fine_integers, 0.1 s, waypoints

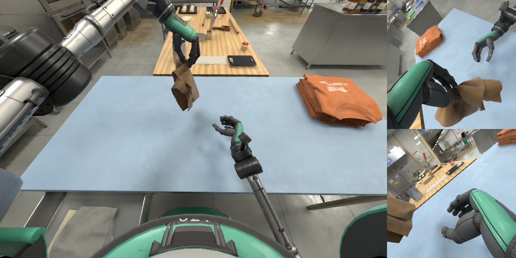R 468 -110 914, 70 65 -29, 69 -72 5, 33, tips 15 22 125, 21 71 126, 4 71 125, -12 72 122, -28 73 110. L 592 25 1104, 0 0 -100, 13 99 -1, 1, tips 16 -43 123, 21 -59 125, 4 -57 125, -13 -53 122, -28 -54 109. Base. Head 0 48. Camera 113 0 1333, 61 0 -80, 0 -100 0
46800,-11017,91378,-20585,-8741,-15657,3329,1550,2247,12460,2104,7065,12571,441,7087,12547,-1237,7154,12196,-2775,7310,10951,59194,2461,110394,-2029,-31319,81,52,1630,-4250,12275,2092,-5862,12541,406,-5742,12487,-1295,-5277,12193,-2756,-5422,10949,0,0,0,-4,8378

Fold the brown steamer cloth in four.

46818,-10407,91271,-20453,-8185,-15551,3263,1548,2331,12459,2107,7058,12573,439,7080,12550,-1238,7077,12197,-2761,7378,10950,59315,2462,110557,-1896,-31310,61,0,1717,-5374,11842,2039,-4902,12209,440,-5417,12370,-1291,-5332,12183,-2762,-5415,10950,-3,31,0,-99,8323
